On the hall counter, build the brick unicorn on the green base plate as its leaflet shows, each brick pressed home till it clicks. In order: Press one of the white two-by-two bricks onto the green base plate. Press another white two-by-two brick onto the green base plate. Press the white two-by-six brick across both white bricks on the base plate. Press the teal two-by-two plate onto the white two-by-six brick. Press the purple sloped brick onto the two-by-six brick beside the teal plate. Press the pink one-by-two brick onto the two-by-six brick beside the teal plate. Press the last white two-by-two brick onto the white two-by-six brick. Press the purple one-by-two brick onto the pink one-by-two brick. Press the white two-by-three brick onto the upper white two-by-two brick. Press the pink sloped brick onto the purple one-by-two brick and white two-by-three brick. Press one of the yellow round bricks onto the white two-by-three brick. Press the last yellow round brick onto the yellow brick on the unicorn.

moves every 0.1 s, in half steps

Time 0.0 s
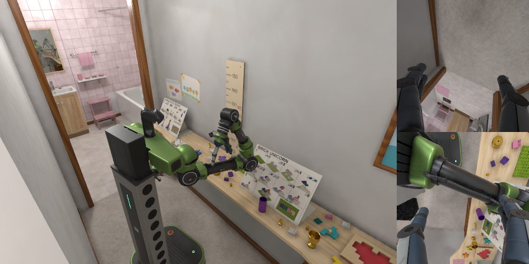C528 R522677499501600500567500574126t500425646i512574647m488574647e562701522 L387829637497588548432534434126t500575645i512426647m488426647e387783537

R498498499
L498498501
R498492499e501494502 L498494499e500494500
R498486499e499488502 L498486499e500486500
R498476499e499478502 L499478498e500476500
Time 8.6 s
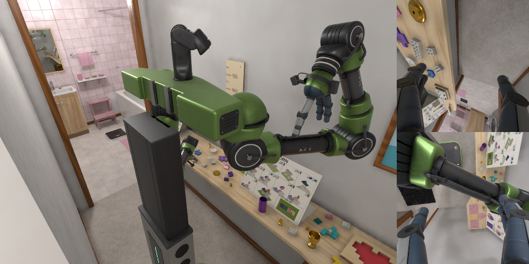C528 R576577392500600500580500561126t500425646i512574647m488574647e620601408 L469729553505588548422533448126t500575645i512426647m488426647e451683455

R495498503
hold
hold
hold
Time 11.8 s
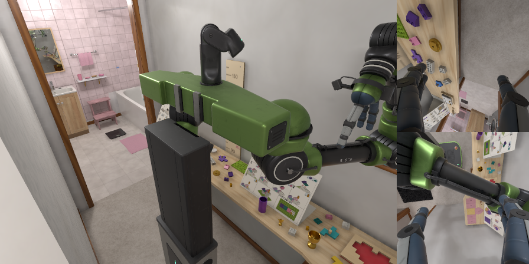C528 R599577381501600500579499561126t500425646i512574647m488574647e643601399 L491729541506587548422534448126t500575645i512426647m488426647e474684444

B526524500
B513512500
hold
hold
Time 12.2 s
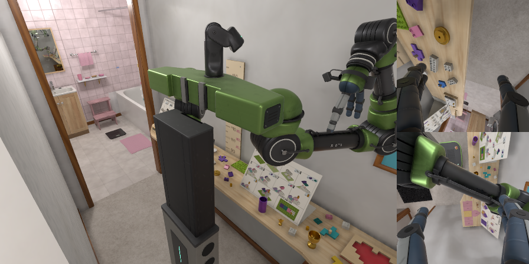C528 R601577395500600499579500561126t500425646i512574647m488574647e645601405 L493730554505588547422533447126t500575645i512426647m488426647e475683452

hold
hold
hold
hold
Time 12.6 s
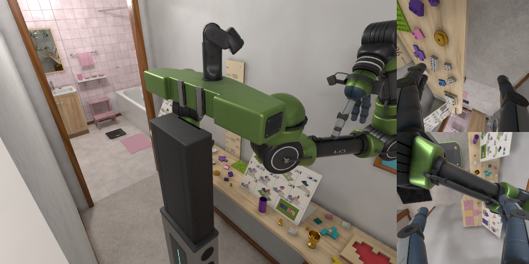C528 R601577389501600500579499561126t500425646i512574647m488574647e644601407 L492728550505587548422534448126t500575645i512426647m488426647e475683453

hold
hold
hold
hold
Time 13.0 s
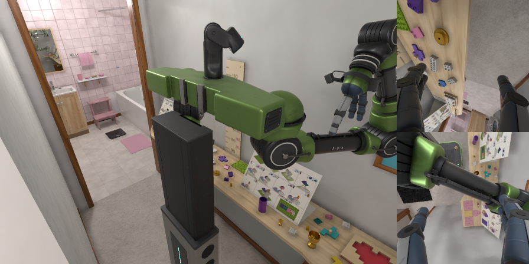C528 R601577392500600500579500561126t500425646i512574647m488574647e645601406 L493729552505588548422533447126t500575645i512426647m488426647e475683453

hold
hold
L524504512502498491500t500492500i500508500m500508500
L551504522504496482500t500488500i500512500m500512500
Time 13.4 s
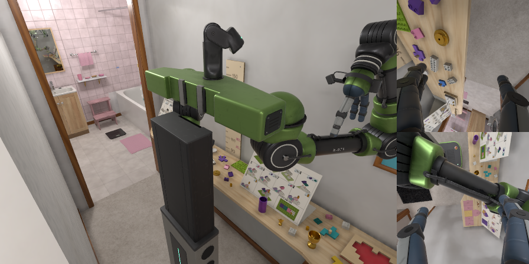C528 R601577391500600500579500561126t500425646i512574647m488574647e644602407 L493729551506587548422534447126t500573646i512428647m488428647e475683453

L589506531506492469500t500489500i500511500m500511500
L615506538508490461500t500489500i500511500m500511500
L632506540509490456500t500489500i500511500m500511500
L640506536509490454500t500489500i500511500m500511500
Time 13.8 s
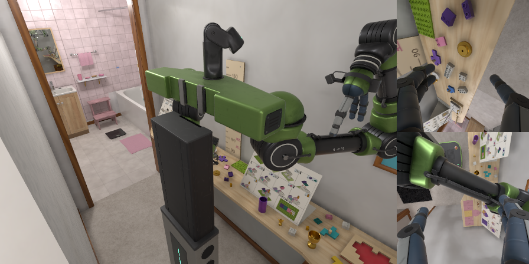C528 R601577391500600500579500561126t500425646i512574647m488574647e644601406 L511730558520582553433551445098t500558646i512443647m488443647e475685460

L642502513502486454500t500489500i500511500m500511500
L639496484495484456500t500489500i500511500m500511500
R496498499 L629486448486482462500t500489500i500511500m500511500
L615478418480480470500t500489500i500511500m500511500
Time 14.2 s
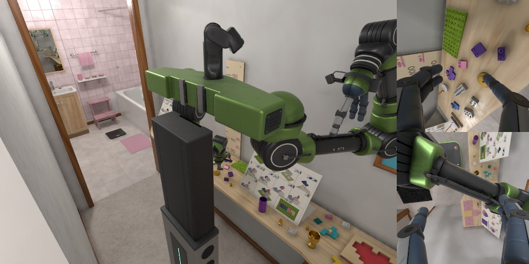C528 R601577391500600500579500561126t500425646i512574647m488574647e644601406 L536730557534576555453565440071t500545646i512456647m488456647e475686467

L605474396477480475500t500489500i500512500m500512500
L599472387476478477500t500496500i500502500m500502500
L596474386474478480500t500490498i500507499m500507499
L594474386472478480500t500496500i500504500m500504500
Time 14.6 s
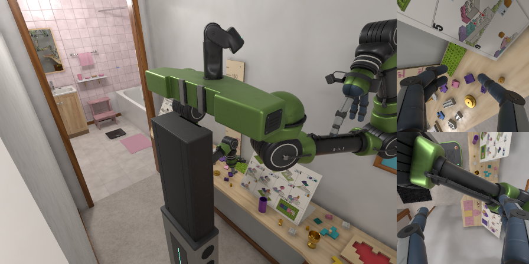C528 R601577391501600500579500561126t500425646i512574647m488574647e644601406 L554726539537578550471561426054t500535646i512465647m488465647e473687470

L594476385473480482500t500491498i500508499m500508499
L593480381472482487500t500480494i500517496m500517496
L590488377473484491500t500495499i500504499m500504499
L589494375474486494500t500506502i500497501m500497501
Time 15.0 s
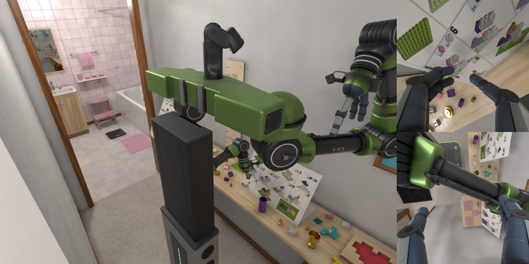C528 R601577391500600500579500561126t500425646i512574647m488574647e644601406 L570722519538582542485551415025t500519642i512478644m488478644e475687475

L587500374475488498500
L586504372476492502500
L586506370476492504500
L584508371477492506500
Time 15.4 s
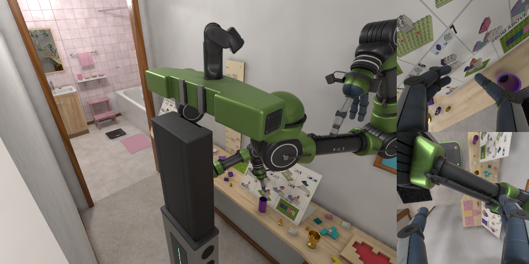C528 R601577391500600500579500561126t500425646i512574647m488574647e645601406 L586723498535588533490539408043t500531646i512471647m488471647e485688480

L584508371477492506500
L580510372477496508500
L575512367479502514500
L567512367480512520500
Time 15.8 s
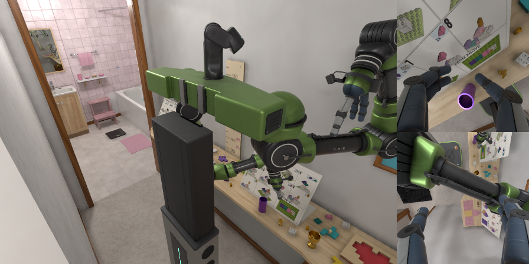C528 R601577391500600500579500561126t500425646i512574647m488574647e645601406 L600725475529593523492526404043t500531646i512470647m488470647e500686480

L551514369482528527500
L534518375482542534500
L520526385483552538500
L512534396483554538500
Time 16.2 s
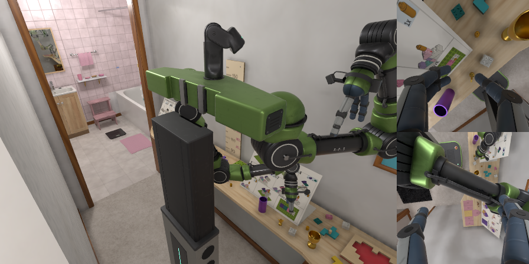C528 R601577391500600500579500561126t500425646i512574647m488574647e645601406 L607729453514598510469514406044t500531646i512470647m488470647e519681475

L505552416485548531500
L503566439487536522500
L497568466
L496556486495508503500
